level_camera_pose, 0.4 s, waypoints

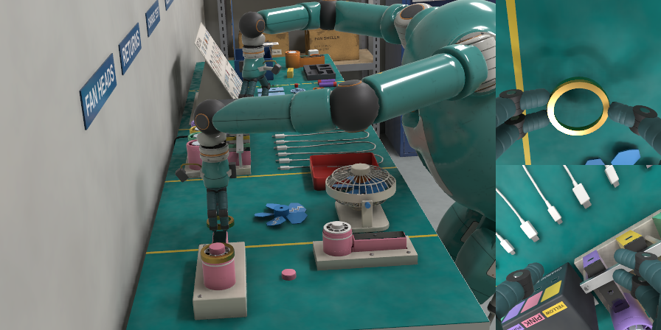R -7 546 1955, 1 100 0, -48 0 -88, 70, tips 0 -44 144, 12 43 145, -12 43 145. L -98 633 1379, 0 100 0, -2 0 100, 52, tips 0 36 133, 12 -34 133, -12 -34 133. Base. Camera 661, -2 34 94, 100 6 0
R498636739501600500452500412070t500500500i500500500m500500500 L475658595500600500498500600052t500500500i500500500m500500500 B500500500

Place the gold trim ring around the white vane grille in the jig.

R498637739501600500452500412069 L509644577500600500498500600038t500497500i500502499m500503499
